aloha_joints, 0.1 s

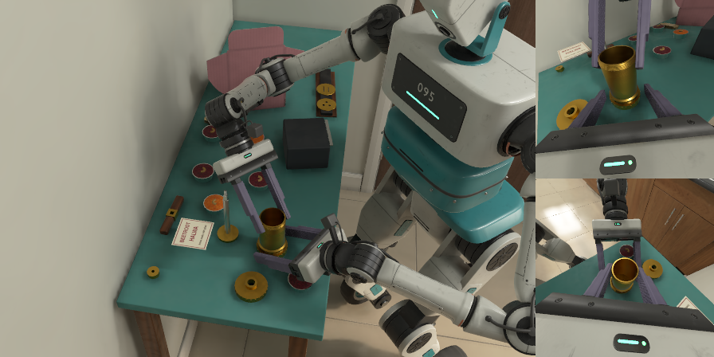R joints 50 33 -43 94 -87 83 -51, 469 -43 98, -8 71 -70, 99 12 0, 57. L joints 36 37 -59 108 -114 36 -20, 466 -36 20, 32 -81 -50, -93 -37 0, 90. Torso joints 318. Base. Camera 859 624 1025, -34 -61 -72, -88 48 1
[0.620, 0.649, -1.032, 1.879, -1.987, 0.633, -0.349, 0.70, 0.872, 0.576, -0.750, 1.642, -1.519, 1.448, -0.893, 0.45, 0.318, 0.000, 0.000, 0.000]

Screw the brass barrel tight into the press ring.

[0.620, 0.643, -1.033, 1.876, -1.996, 0.633, -0.343, 0.70, 0.868, 0.577, -0.752, 1.640, -1.522, 1.447, -0.898, 0.37, 0.318, 0.000, 0.000, 0.000]
